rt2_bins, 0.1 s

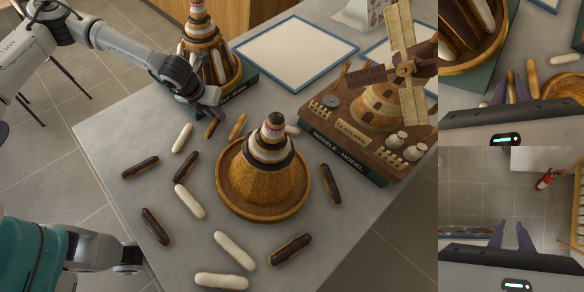R 503 -364 314, 13 -22 -97, -87 -50 0, 32. L 511 478 31, 35 22 -91, 87 -44 23, 21. Base. Camera 514 -5 608, -1 54 -84, 100 -5 -5

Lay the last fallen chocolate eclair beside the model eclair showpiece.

0 128 128 128 128 128 128 192 128 128 126 128 128 128 219 128 128 128
